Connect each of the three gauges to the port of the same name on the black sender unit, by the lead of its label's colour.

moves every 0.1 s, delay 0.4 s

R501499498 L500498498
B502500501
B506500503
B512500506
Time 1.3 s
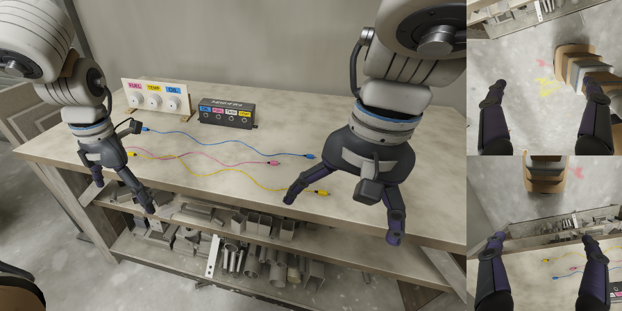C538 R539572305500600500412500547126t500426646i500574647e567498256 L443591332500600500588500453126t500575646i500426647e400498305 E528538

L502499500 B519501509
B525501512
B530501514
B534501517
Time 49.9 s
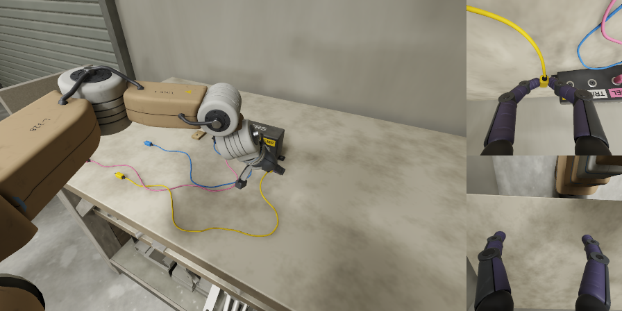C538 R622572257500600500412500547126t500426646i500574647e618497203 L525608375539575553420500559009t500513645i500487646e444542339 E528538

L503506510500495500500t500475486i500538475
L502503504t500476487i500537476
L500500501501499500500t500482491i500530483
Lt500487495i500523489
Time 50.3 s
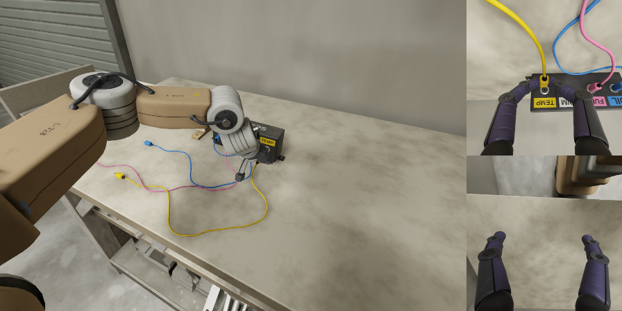C538 R622572257500600500412500547126t500426646i500574647e618497203 L520613389528575560409500542009t500513645i500487646e447544339 E528538

Li500523488
hold
hold
hold
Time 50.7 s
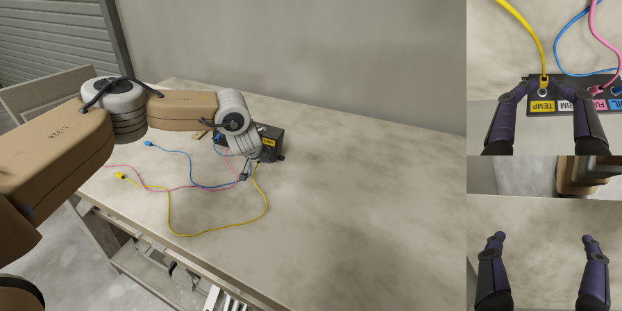C538 R622572257500600500412500547126t500426646i500574647e618497203 L521614391525575561408500539009t500512645i500487646e451545338 E528538

hold
L499499498
hold
hold
hold
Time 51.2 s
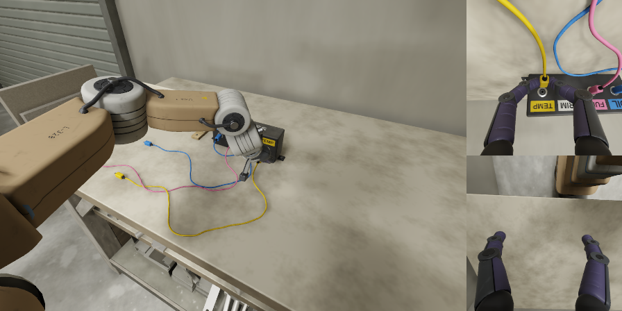C538 R622572257500600500412500547126t500426646i500574647e618497203 L521614391525575561408500538009t500513646i500487646e451545338 E528538

L502496504499499500500
L504493509
L505493509
L503495507
L502497505500499500500
L502498505
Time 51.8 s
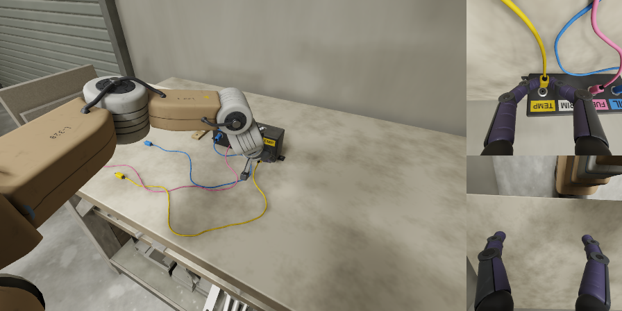C538 R622572257500600500412500547126t500426646i500574647e618497203 L521614391525575561407500538009t500513646i500487646e452545338 E528538

L502499504
L501499504
L501499503
L501499503
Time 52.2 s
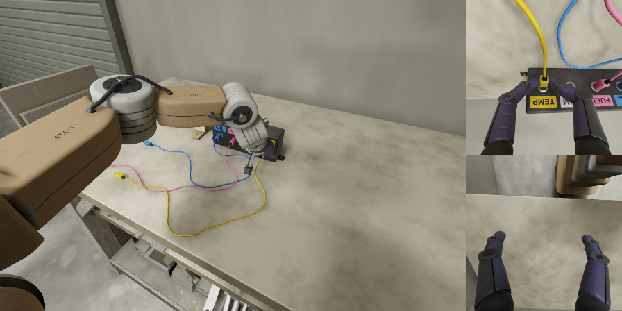C538 R622572257500600500412500547126t500426646i500574647e618497203 L524612395524576561407500537009t500513646i500487646e455545337 E528538

L501499504t500484492i500525487
L502499505t500480490i500529484
L503499505t500477488i500533480
L503499505t500475486i500537476
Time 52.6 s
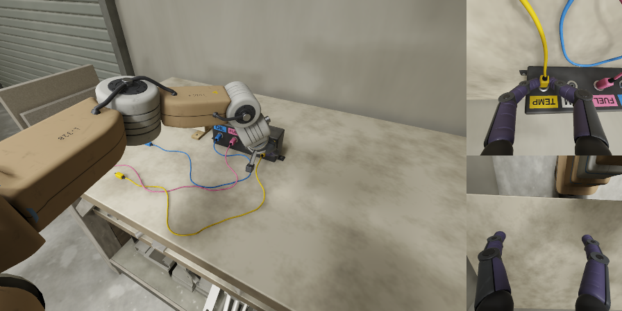C538 R622572257500600500412500547126t500426646i500574647e618497203 L525613397524576561407500537009t500513646i500487646e457545337 E528538

L503499505t500472484i500540472
L502499505t500469481i500543468
L502499505
hold
